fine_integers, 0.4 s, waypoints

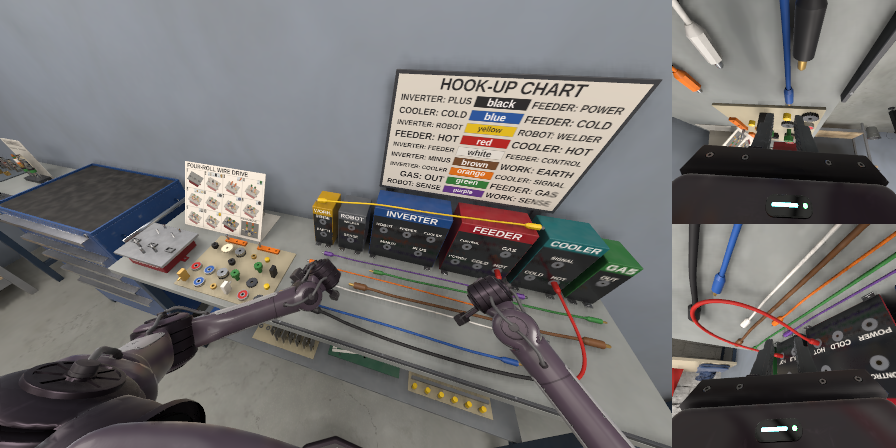R 589 -302 1016, 47 -47 -75, 71 71 0, 29. L 494 303 952, 10 65 -76, -99 12 -3, 29. Base. Camera 138 26 1608, 71 24 -66, 32 -95 0
58864,-30219,101622,9325,22639,-3581,2857,49358,30327,95243,-16804,18840,5944,2860,0,0,0

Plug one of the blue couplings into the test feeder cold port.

58787,-30360,101654,9458,22640,-3561,2857,49164,30232,94679,-16905,18783,5988,2860,1,2,3
